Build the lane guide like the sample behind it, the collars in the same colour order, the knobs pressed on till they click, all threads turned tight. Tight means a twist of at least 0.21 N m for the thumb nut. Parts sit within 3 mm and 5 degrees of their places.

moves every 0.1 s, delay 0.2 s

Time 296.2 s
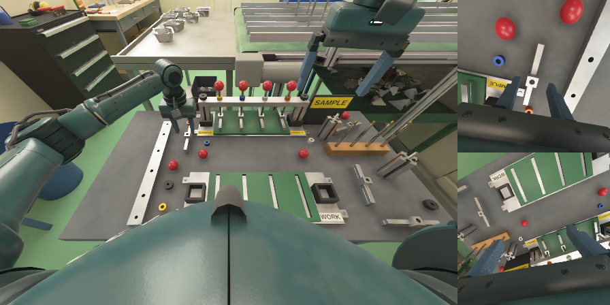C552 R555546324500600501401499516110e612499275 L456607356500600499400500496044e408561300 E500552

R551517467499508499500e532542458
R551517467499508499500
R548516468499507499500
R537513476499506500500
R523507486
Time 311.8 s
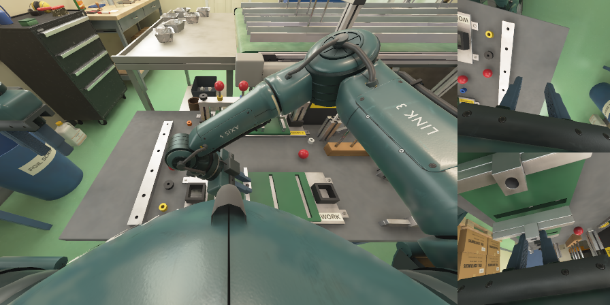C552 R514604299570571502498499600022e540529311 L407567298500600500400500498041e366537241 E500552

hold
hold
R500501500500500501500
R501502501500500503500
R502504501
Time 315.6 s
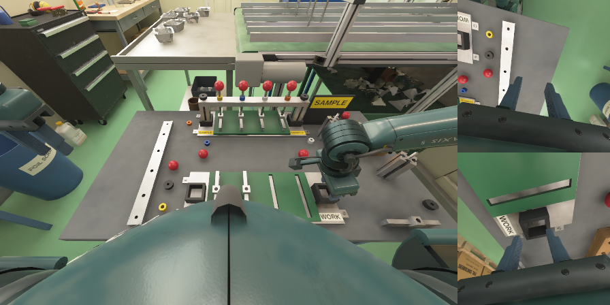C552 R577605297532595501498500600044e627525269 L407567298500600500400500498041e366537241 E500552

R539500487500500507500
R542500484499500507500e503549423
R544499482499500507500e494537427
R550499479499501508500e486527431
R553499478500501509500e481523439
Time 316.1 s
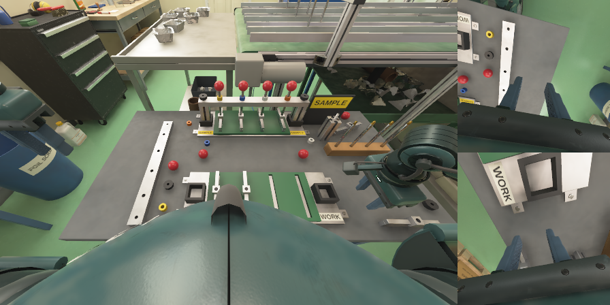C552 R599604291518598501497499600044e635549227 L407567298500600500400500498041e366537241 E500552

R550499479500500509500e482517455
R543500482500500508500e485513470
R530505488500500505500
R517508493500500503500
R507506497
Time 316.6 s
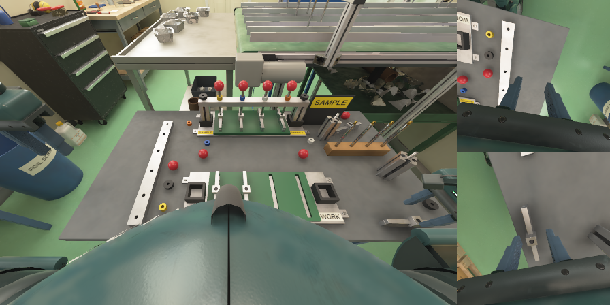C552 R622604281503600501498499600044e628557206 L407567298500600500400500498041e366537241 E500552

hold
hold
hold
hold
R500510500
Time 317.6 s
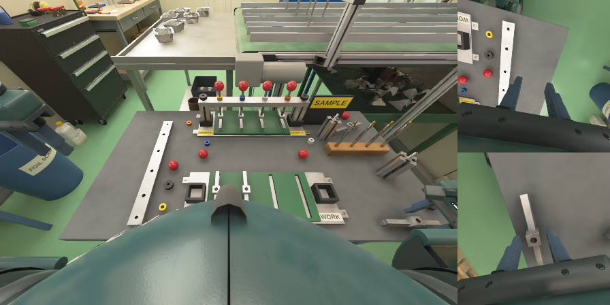C552 R627614280500600500499500600044e627557204 L407567298500600500400500498041e366537241 E500552

hold
hold
R500500500500500500460
R500500500500500500460
R500500500500500500460
hold
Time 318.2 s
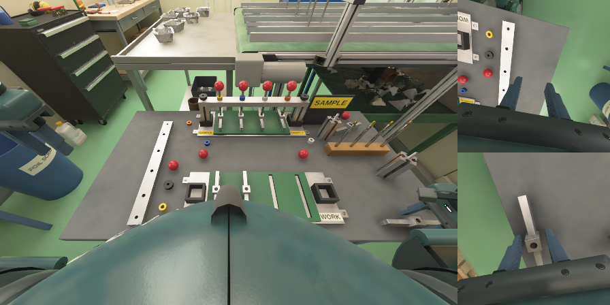C552 R627616280500600500501500600031e627557205 L407567298500600500400500498041e366537241 E500552

hold
hold
R500493500
R499481501500499500500
R489471503500494500500e502499504
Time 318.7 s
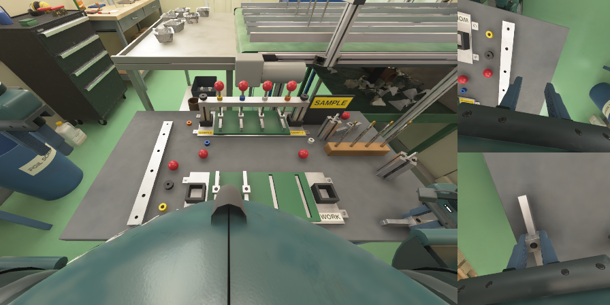C552 R627616280500600500501500600021e627557205 L407567298500600500400500498041e366537241 E500552

R472466507500486500500e505499510
R455473511500478500500e509495518
R444486513499472500500e514488527
R439497514499469500500e516484538
R436500514500468501500e516479547
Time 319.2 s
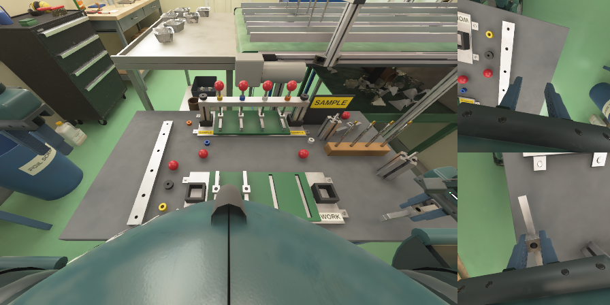C552 R613602283501600500476500597021e629556208 L407567298500600500400500498041e366537241 E500552

R435500515501467501500e514472560
R437500515500468501500
R436500515500468501500
R435500515500468501500
R434500514500468501500
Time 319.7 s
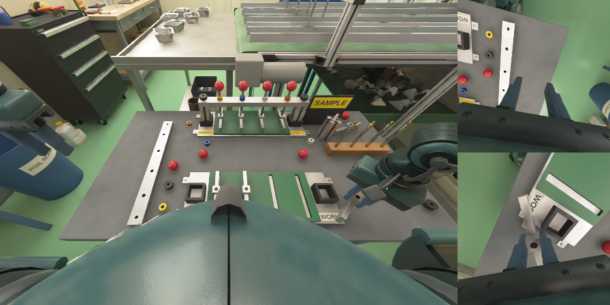C552 R579602290501600500426501567021e636543237 L407567298500600500400500498041e366537241 E500552

R435500515500468501500
R436501515500469501500
R440505515500471501500
R454511511500477502500
R474519506500487502500
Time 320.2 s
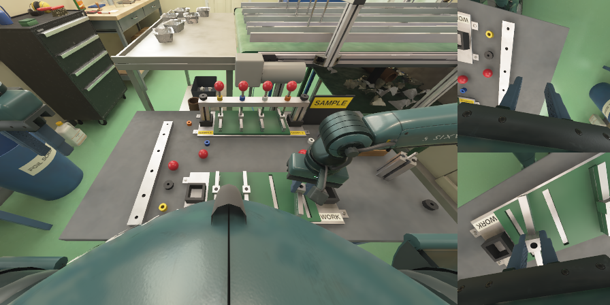C552 R542603297501600501400501510021e613526290 L407567298500600500400500498041e366537241 E500552

R489519503500495501500
R497510502
hold
hold
hold
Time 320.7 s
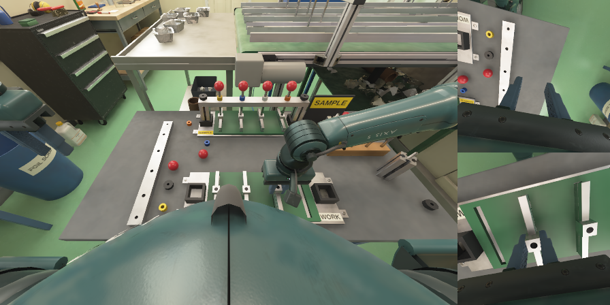C552 R535610299500600500400500498021e606529297 L407567298500600500400500498041e366537241 E500552

R501501501
R501502501
R501503501500501501500
R501504501
R500506500
R500506500
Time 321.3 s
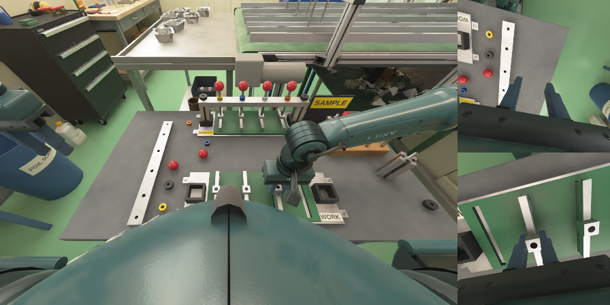C552 R536611299499600500400499499021e606530297 L407567298500600500400500498041e366537241 E500552

R500505500
R500505500
R500504500
hold
hold
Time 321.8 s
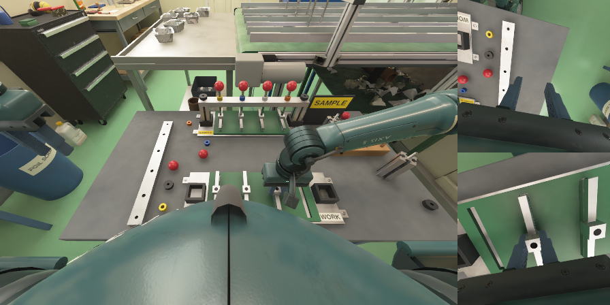C552 R536614299499600501400499499021e606532297 L407567298500600500400500498041e366537241 E500552

R500501500500500500519
hold
hold
hold
hold
hold
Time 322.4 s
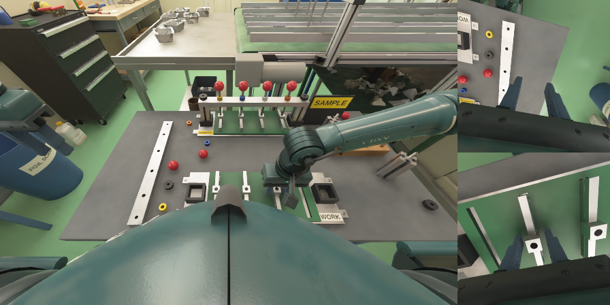C552 R536614299499600501400499499040e606532297 L407567298500600500400500498041e366537241 E500552

R500488501500500500504
R503475503500502500500
R513467514500511501500
R525468526498521502500
R535475537497530503500e527492469
R541483543496536503500
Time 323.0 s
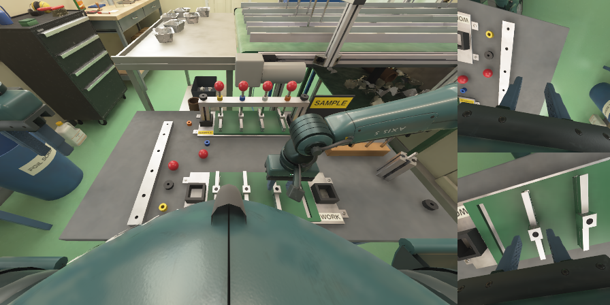C552 R539604303498600500400498510044e613527290 L407567298500600500400500498041e366537241 E500552

R543488545496538503500
R543488546496538503500
R544488546496538503500
R545488546497539503500
R545488543497539504500e502497496
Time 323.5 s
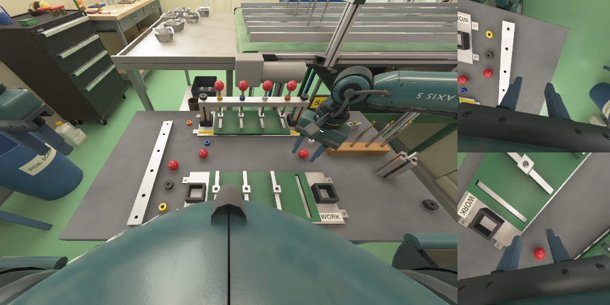C552 R558595324491600496423496564044e621527281 L407567298500600500400500498041e366537241 E500552

R545488542498539504500
R545487540499540504500
R546488537500540504500
R546488534501540504500
R546487531502540504500
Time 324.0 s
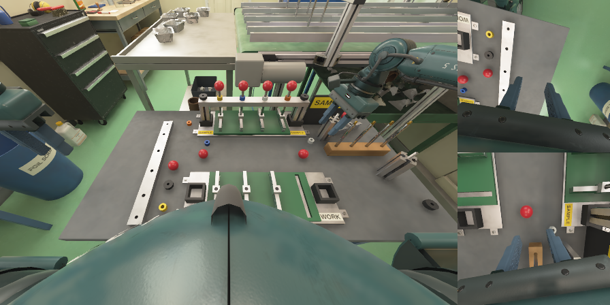C552 R582588348481598501487497599044e622527279 L407567298500600500400500498041e366537241 E500552

R546487529503540504500
R546487528503539504500
R548489527503540505500e496496506
R547493526503539504500
R542509523503535503500
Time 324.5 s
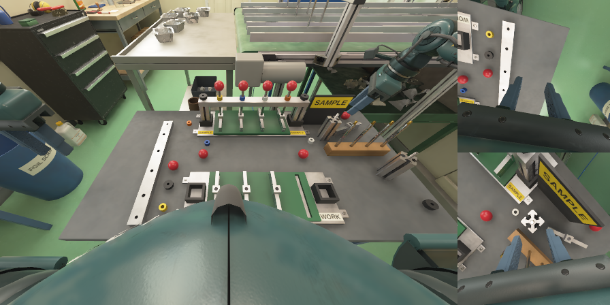C552 R607581365479596518557497582044e622527280 L407567298500600500400500498041e366537241 E500552

R535527519502529503500
R522542513501518502500
R509548506501508500500
R502542501
R500532500
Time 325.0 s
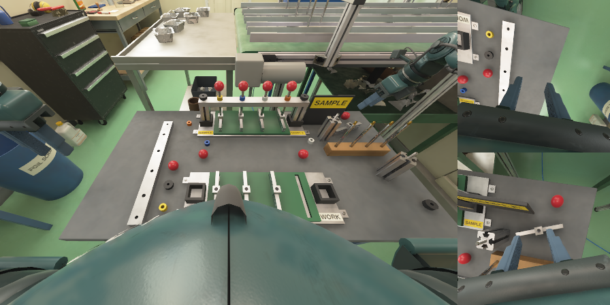C552 R626590376487594532593501537044e618531285 L407567298500600500400500498041e366537241 E500552

R500517500
R499506500
hold
hold
R501509500
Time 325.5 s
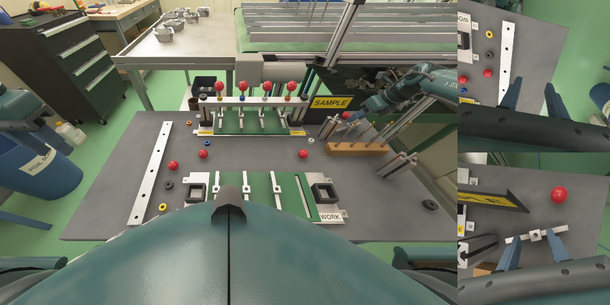C552 R627603376488594533593500536044e617537287 L407567298500600500400500498041e366537241 E500552

R501518501
R501521501500499500500
R500518501
R501511500
hold
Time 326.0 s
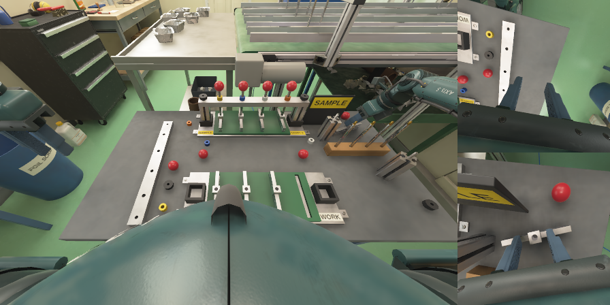C552 R627610377488594532593500537044e616542288 L407567298500600500400500498041e366537241 E500552

R500500500
hold
R500500500500500500460
R500500500500500500460
R500500500500500500460
hold
R500500500500500500460
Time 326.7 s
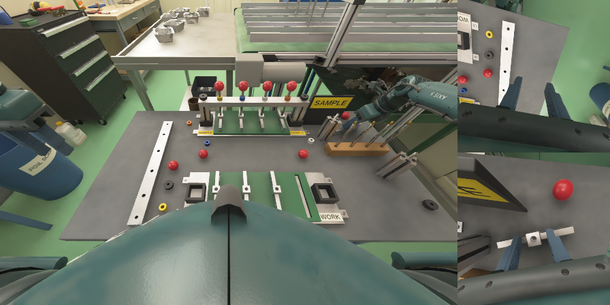C552 R627612377488594533593499537041e616542288 L407567298500600500400500498041e366537241 E500552

hold
hold
hold
R500498500
R500488500
R500475500
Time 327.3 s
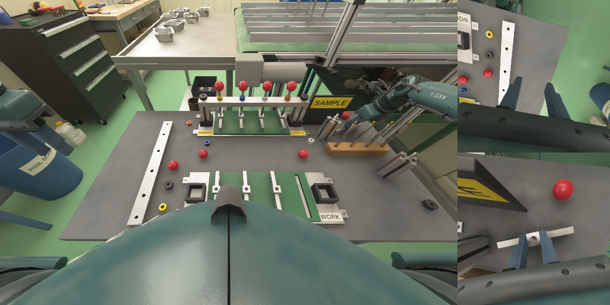C552 R627612377488594533593499537022e616542288 L407567298500600500400500498041e366537241 E500552

R500460500
R500449500
R497443498500499500500e503472493
R492443494500496500500
R479451485500490501500
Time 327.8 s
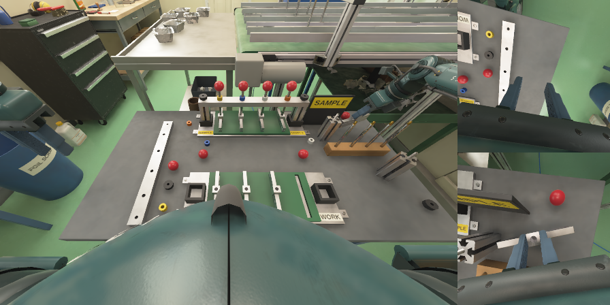C552 R627597377488594533593499537022e618535286 L407567298500600500400500498041e366537241 E500552

R465466476500483501500
R455484468500478500500
R450499464500476500500
R449506461500476501500
R451506459499476501500
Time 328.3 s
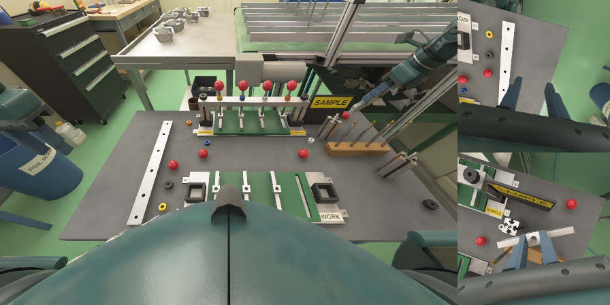C552 R614575367481594529582499557022e624525276 L407567298500600500400500498041e366537241 E500552

R453506456499477500500
R455506454500478500500
R457506452500479501500e508505479
R459506451499479501500
R460506450499480501500
